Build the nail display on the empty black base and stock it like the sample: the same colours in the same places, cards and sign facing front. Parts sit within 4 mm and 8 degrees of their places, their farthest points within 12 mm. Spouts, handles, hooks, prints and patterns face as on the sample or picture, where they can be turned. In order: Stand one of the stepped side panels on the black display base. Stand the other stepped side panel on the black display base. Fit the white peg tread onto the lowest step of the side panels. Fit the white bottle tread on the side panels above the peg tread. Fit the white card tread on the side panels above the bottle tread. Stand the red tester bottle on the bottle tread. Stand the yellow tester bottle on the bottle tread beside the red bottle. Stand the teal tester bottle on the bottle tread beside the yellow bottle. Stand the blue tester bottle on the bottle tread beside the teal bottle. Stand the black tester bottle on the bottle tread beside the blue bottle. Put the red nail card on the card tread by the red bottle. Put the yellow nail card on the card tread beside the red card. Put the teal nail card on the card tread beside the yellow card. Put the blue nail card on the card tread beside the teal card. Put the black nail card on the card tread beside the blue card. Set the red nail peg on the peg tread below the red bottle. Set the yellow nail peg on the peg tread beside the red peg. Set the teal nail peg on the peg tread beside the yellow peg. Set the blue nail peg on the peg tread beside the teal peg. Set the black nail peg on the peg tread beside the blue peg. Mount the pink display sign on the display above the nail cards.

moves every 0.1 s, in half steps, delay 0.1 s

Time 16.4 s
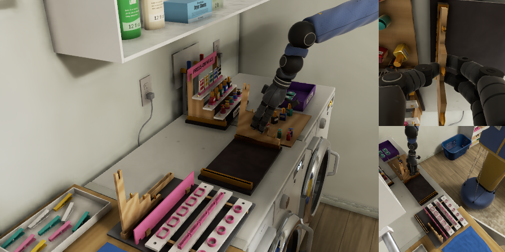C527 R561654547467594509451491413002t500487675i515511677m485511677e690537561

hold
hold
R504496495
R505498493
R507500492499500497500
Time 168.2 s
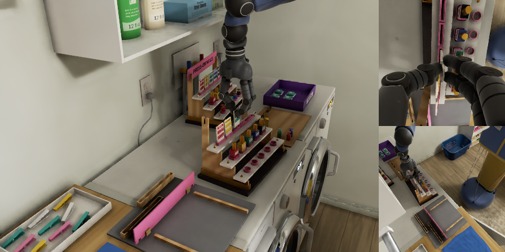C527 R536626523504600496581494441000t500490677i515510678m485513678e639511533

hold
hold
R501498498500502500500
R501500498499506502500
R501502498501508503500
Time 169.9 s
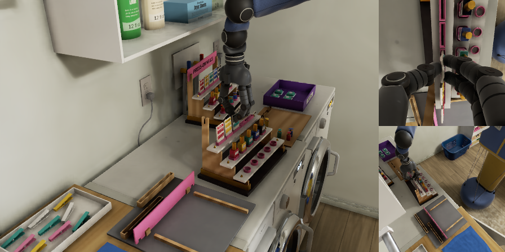C527 R535630524503600496576495436000t500489677i515511679m485513678e639514534

Rt500496500i500505500m500505500
Rt500492500i500507500m500507500
Ri500505500m500503500
hold
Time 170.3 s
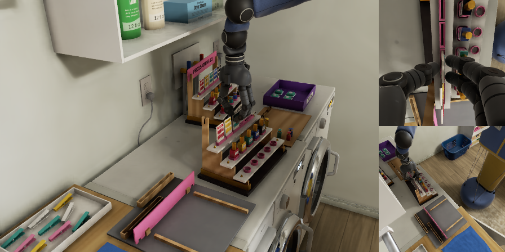C527 R535630524503600496576495436010t500484677i515516678m485518678e639514535

Rm500499500
hold
R501492498
R501486498
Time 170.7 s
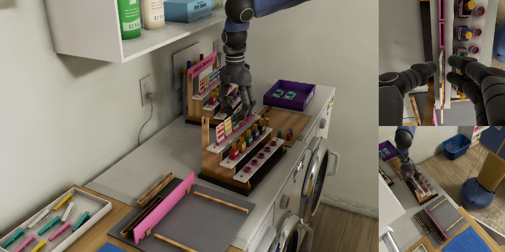C527 R535630524503600496577495436017t500480677i515519678m485519678e639514535

R501470496
R503454497t500499499i500501499m500501500
R512452502
R525464507500498500500i500501500e519480505
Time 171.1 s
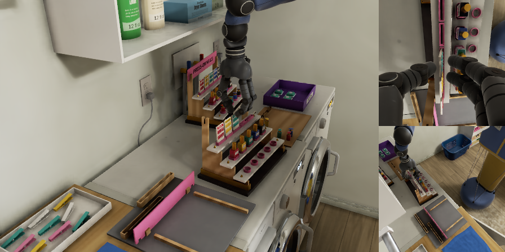C527 R536623524502600496577496436018t500479676i515519678m485519678e641510534

R552484521499496497500
R575498534499496497500
R595512548497494497500
R605518558498494495500
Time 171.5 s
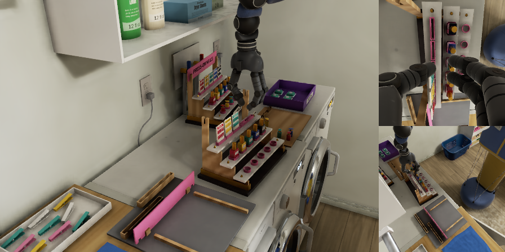C527 R548622530503600495578495438019t500479676i515520678m485520678e650508539

R602524565498494495500e574512542
R593528571498494495500e566514535
R577540581496494494500e545524527
R554554590496494494500
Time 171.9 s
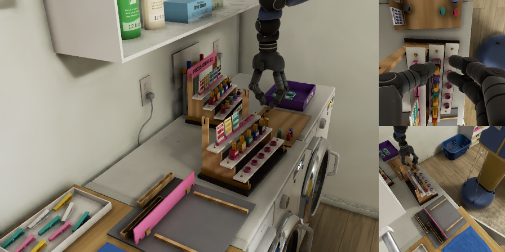C527 R569628545506600493581491442019t500479676i515520678m485520678e667510548

R516564595498492495500
R479568592500492496500
R448566579500494496500
R428562567500494496500
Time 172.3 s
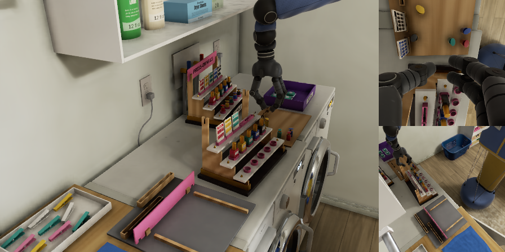C527 R568644567511599490583485447019t500479676i515520678m485520678e660521549

R426548550501494496500
R436534534503496499500e395550451
R459518519e428532463
R478506507504498501500e457526478
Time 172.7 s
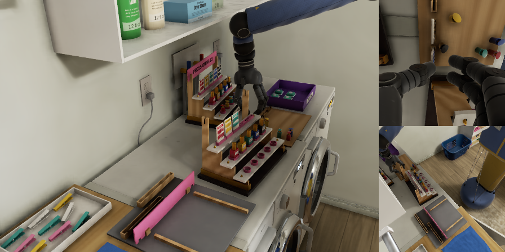C527 R556652576514599490585483449019t500479676i515520678m485520678e641529540

R494500500e476522489
R497498497e482514491
hold
R500496496500500500500
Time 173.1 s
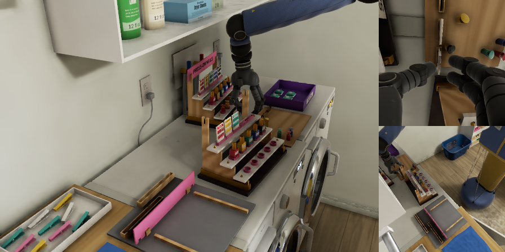C527 R555653577513599491585484450019t500479676i515520678m485520678e639530539

hold
hold
R503504497
R503512497502500501500
